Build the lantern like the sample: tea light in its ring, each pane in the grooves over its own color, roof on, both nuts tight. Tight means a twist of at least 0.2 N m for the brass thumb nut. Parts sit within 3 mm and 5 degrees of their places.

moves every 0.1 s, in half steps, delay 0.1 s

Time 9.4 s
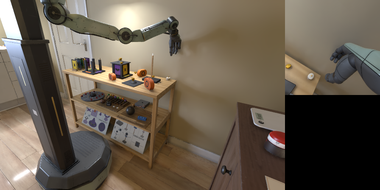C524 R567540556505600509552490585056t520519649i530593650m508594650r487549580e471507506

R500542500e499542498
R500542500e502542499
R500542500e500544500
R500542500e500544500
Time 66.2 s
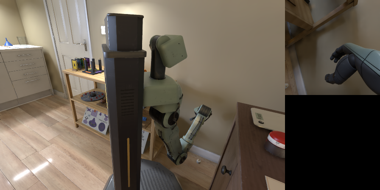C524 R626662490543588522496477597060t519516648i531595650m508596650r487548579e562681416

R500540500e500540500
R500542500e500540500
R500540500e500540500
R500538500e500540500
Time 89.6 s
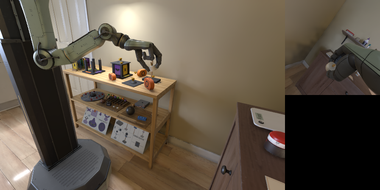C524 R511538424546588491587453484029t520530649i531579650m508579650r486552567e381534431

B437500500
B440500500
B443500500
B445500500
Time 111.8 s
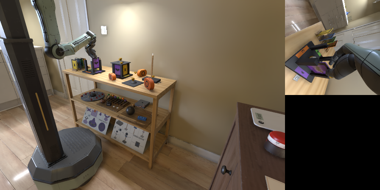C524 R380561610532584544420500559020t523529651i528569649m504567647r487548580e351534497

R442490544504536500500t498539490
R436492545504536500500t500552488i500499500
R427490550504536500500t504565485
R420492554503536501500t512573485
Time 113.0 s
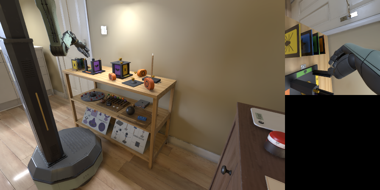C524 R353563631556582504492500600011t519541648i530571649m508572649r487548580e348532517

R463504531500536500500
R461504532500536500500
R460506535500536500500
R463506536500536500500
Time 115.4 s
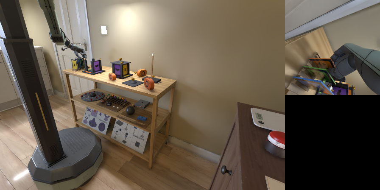C524 R335574646549582470552500585013t519540649i530572649m508572649r487548580e328513556

Rt503518494i498491496m499491495
Rt503518493i499491496m499491495
Rt503519492
hold
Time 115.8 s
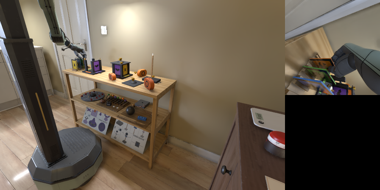C524 R335574646549582470552500585000t521549647i528568647m506567646r487548580e328513556

hold
hold
hold
R500478500
R501454497500498500500
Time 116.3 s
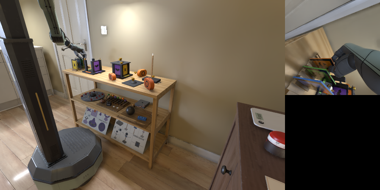C524 R335574646549582470552500586000t520550646i528568647m504567646r487548580e328513556

R505432492
R510416485500498500500
R518412475500496500500
R527418463500494500500
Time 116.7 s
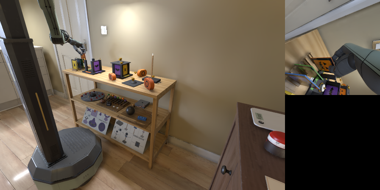C524 R336558644549582472550499587000t521550646i528569647m504566646r487548580e329515553

R534424452502494499500
R541430443502496499500
R548442432500496500500
R553454425499496498500
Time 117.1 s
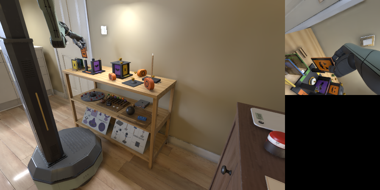C524 R344542633550583476546498589000t521550646i528569647m504566646r487548580e334522544

R559470419499494498500
R561482415499494498500
R559492419499496498500
R553498425500496500500
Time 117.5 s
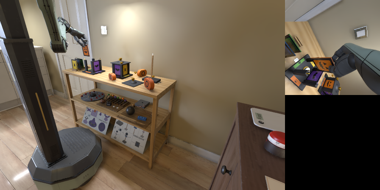C524 R357536615551584479541497591000t521550646i528569647m504566646r487548580e341529530

R544504437
R533506453499498498500
R520504474
R508502490
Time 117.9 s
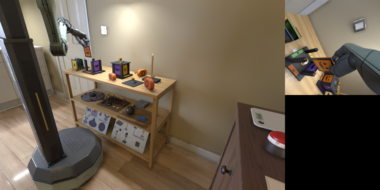C524 R365536603551584481539497592000t521550646i528569647m504566646r487548580e347533516

hold
hold
R499504503497502502500
R499506503493504504500
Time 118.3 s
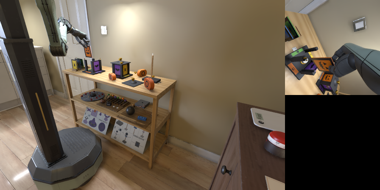C524 R366536602551584480539497592000t521550646i528569647m504566646r487548580e348533514

R499508503491504505500
R499508503492504507500
R501516502494504506500
R500524500
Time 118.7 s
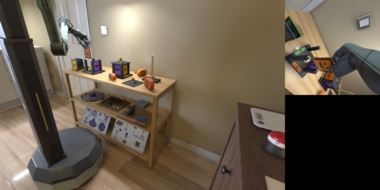C524 R366539603547584474542504591000t521550646i528569647m504566646r487548580e347532518

R500522500498500501500
R500518500
R500516500
R500514500
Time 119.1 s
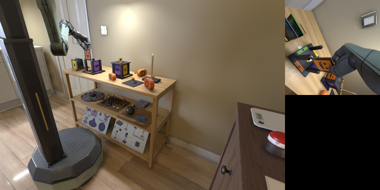C524 R366543603546584472543506590000t521550646i528569647m504566646r487548580e348532517

hold
hold
R500500500
hold
R500502500
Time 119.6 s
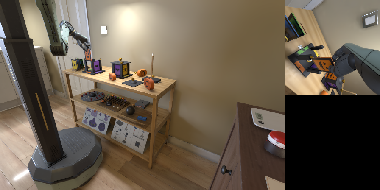C524 R366545603546584473542506590000t521550646i528569647m504566646r487548580e348533516

R500518500
R500536500
R500552500
R499560498
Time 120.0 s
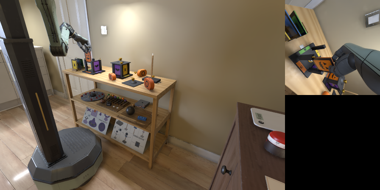C524 R366550603546584473543506590000t521550646i528569647m504566646r487548580e348533514

R499564498
R500564500
R500562500
R500554500
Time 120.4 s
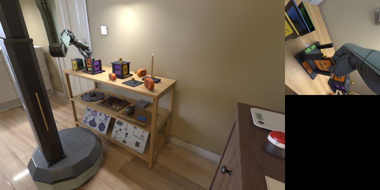C524 R366565603546584472543506590000t521550646i528569647m504566646r487548580e350534509

R500540500
R500526500
R500512500
hold
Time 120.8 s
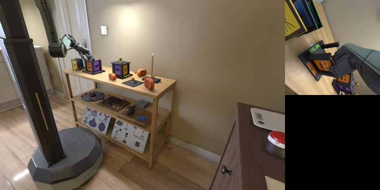C524 R366572603546584472543506590000t521550646i528569647m504566646r487548580e350534507

hold
R500500500t501509496i500495498m500496498
R500498500t500499500i500499500m500499500
R500496500t500501500i500499500m501500500
R500492500t500501500i500499500m501500500
R500478500i500499500
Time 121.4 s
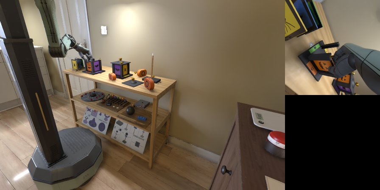C524 R366572603546584473542506590001t521548647i528569648m505567646r487548580e350534507

R498460501
R492438507501502497500t500503499i500499499m499499499
R482424517501504497500
R459438541501504497500i500498499m499498499
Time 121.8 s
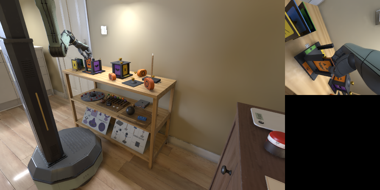C524 R365562604547584473543505590001t521548647i528570648m504567646r487548580e350534510

R438462560501506497500t500504498m500498499
R427488573501506497500t501506498
R425510577501506497500m501499500
R425522574502506496500t500494502i501503502m502503503
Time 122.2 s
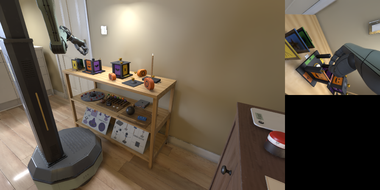C524 R351555617547583471547504588000t521551646i528568647m504565645r487548580e343530525

R427528569502504496500t499491502m502505503
R433532563502504496500t499490502i502503502m502506503
R439532557502504499500m502504502
R453528546503504501500t500497501
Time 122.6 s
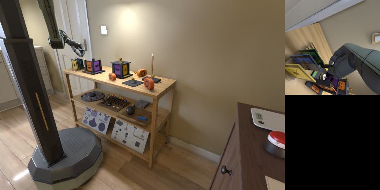C524 R336562631549582470551501586010t520542648i529571649m506570649r487548580e333523541

R467520534503502501500m501501501
R483510515i501500500
R495502503
hold
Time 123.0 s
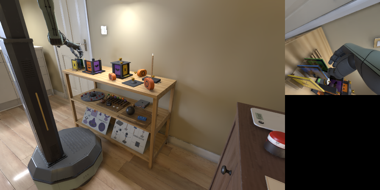C524 R330565637549582470552500585012t520540649i531572650m508572650r487548580e327517550

Ri500501500
hold
R500512500
R499530498
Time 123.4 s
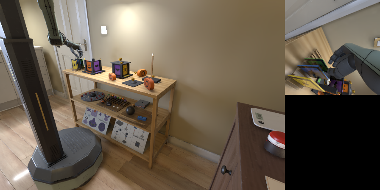C524 R330565637549582470552500585013t520540649i531572650m508572650r487548580e327517549

R499540498
R498538501
R498526501
R500512500
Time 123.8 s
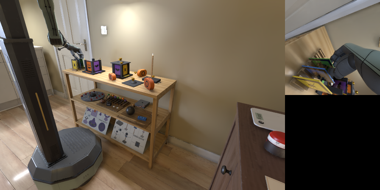C524 R330573637549582470552500585013t520540649i531573650m508572650r487548580e327517550

hold
hold
Rt500502500i499499500
Rt503518495i497491497m498491496
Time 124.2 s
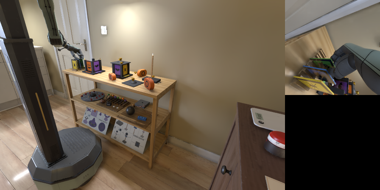C524 R330574637549582470552500585013t520540649i531572650m508572650r487548580e327517550

Rt503518495
Rt503518494i498491496m499491495
Rt503519492i498491496m500491495
Rt503522490m500491495
Ri499491496
Rt503522489
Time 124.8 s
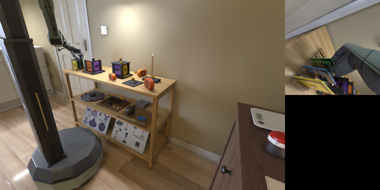C524 R330574637549582470552500585000t521550647i527568648m506567647r487548580e327517549

Rt503521490i500490496
hold
hold
R500476500
R500452500500498500500
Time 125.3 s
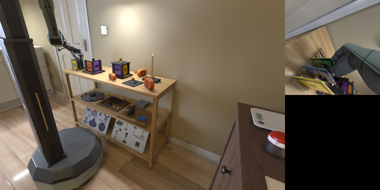C524 R330574637549582470552500586000t521551646i528568648m505568647r487548580e327517549

R502446499500486500500
R503450498500476500500
R506454499502468499500
R510456501502464499500
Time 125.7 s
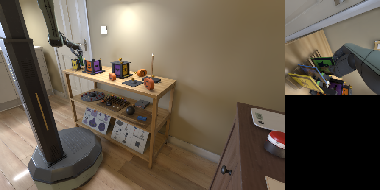C524 R330564637551582475543500590000t521551646i528569648m505567647r487548580e329520545

R513460502500464500500
R517462506500464500500
R521466508502464499500
R527470510502462499500
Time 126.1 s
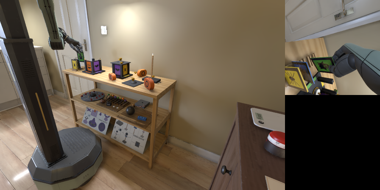C524 R333555639556583491517500599000t521551646i528569648m505567647r487548580e334525537

R531474509500462500500
R535476507501464502500
R538480498501464502500
R540480488500464500500
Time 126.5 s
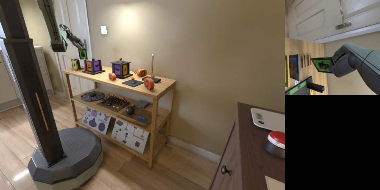C524 R339549641556583508488499599000t521551646i528569648m505567647r487548580e341528531

R536480479502464499500
R533482473501462502500
R534484471500462500500
R534484471500464500500
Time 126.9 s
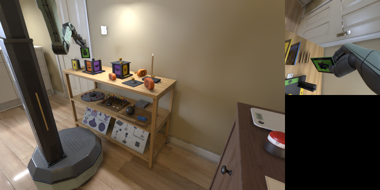C524 R347544638551583524460498592000t521551646i528569648m505567647r487548580e348531522

R532486467500464500500
R531486466500464500500
R528488465498464501500
R529488467498464501500
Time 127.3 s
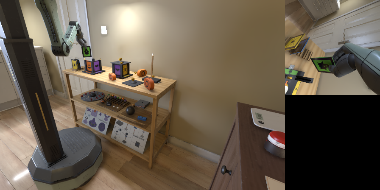C524 R353541632542583537436498577000t521551646i528569648m505567647r487548580e352533514

R529488467498464501500
R529488467498464501500
R527490468498466501500
R524492470498470501500
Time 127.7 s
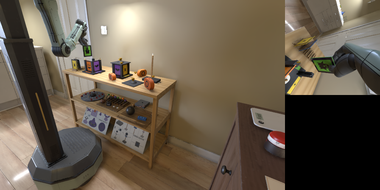C524 R359538624529583548417497556000t521551646i528569648m505567647r487548580e355533512

R517494478497476499500
R512496486497484499500
hold
hold
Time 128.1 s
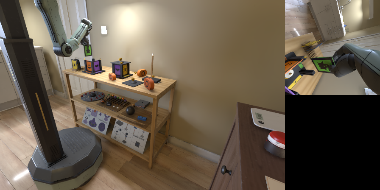C524 R363536619520583552408497539000t521551646i528569648m505567647r487548580e357533513

R500500500
hold
R500502500
R499512498498500497500
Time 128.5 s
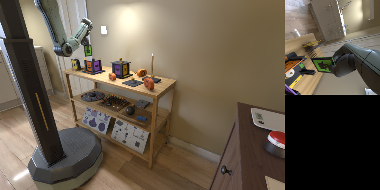C524 R363536619519583552408497539000t521551646i528569648m505567647r487548580e358533514

R501524497497500495500
R500528500
R500526500
R500520500
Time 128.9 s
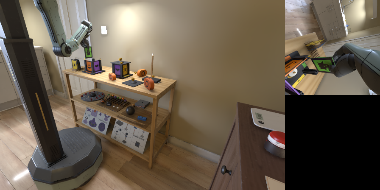C524 R363541619521584550408500539000t521551646i528569648m505567647r487548580e357533512

R502514499
R500512500
R500510500
R500506500
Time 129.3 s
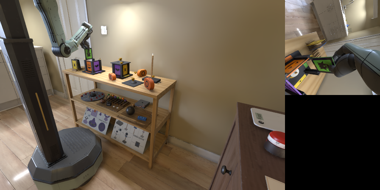C524 R363545619521584550408500539000t521551646i528569648m505567647r487548580e356534510

hold
hold
R500518500
R500538500
R499552498
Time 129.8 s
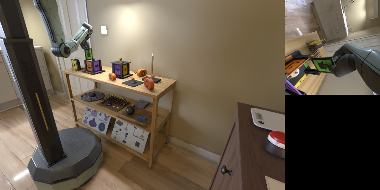C524 R363547619521584550408500539000t521551646i528569648m505567647r487548580e356534509

R499560498
R500564500
R500564500
R501562497
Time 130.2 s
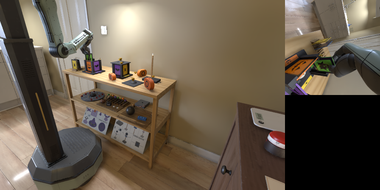C524 R363560619521584550408500539000t521551646i528569648m505567647r487548580e354534505

R499554498
R500538500
R500524500
R500512500
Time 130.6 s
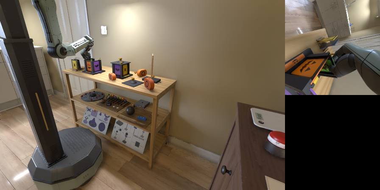C524 R363571619521584550408500539000t521551646i528569648m505567647r487548580e353534502

R499504498
hold
hold
R500500500t502515493i500492497m500493497
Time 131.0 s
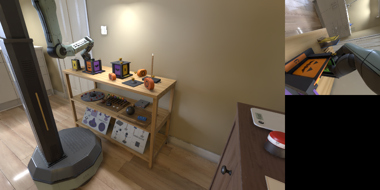C524 R363573619521584551408500539000t521551646i528570648m505567647r487548580e353534501

R500498500t501505498i500497499m500498499
Rt500499500i500501500m500501500
R500492500
R500478500
R500464500
R494456501500508500500i500499500
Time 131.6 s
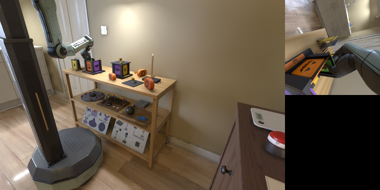C524 R363570619521584550408500539002t521549646i528571648m505569647r487548580e353534502

R485456502500520500500t500502500m500499500
R478466502500528500500i500499500
R472474503500532500500t500505499i500499500m500499500
R468480505502534499500t500508497i500498500m500498500
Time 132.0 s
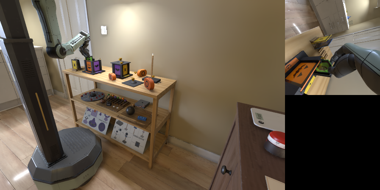C524 R361562619529584546416500554007t521543648i528570648m505568647r487548580e353534500

R462484506502536499500t501512496i500497500
R457488507502536499500t501517494
R453490507503534501500t504523493i500498500
R453496507503534501500t506522493m500501500
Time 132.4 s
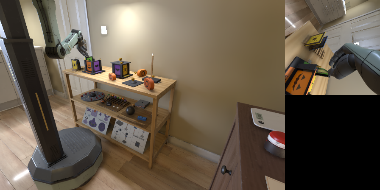C524 R354559619541583536433501574001t519547647i528567648m505566647r487548580e352534497

R462500506502536499500t501495501i501502500m502503501
R468502505500536500500t499489504i501503501m502505502
R470504504500534500500t499488504i502503501m502504502
R467504503500534500500t499492502m501503501
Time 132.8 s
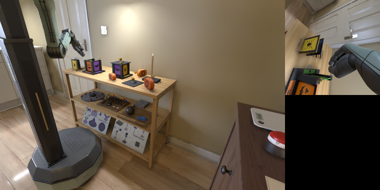C524 R346559620550583524456501590004t520547647i529570649m507570649r487548580e352534500

R465506504500534500500m501502501
R466506506500536500500t500498500i501501500
R468506505500536500500
R469506507500534500500t500499501
